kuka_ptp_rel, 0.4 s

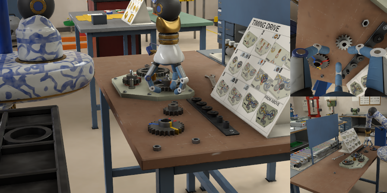R joints -7 44 -41 115 47 39 -61, 431 -184 76, 0 1 -100, 100 -7 0, 51, tips 0 -33 134, 29 17 134, -29 17 134. Torso joints 578. Base. Camera 71 -1472 452, 21 94 -28, 97 -22 -3

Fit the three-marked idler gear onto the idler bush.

PTP_REL {A1 15.07, A2 3.14, A3 2.97, A4 -5.25, A5 -0.90, A6 0.48, A7 -14.26}
GRIP(50.6)
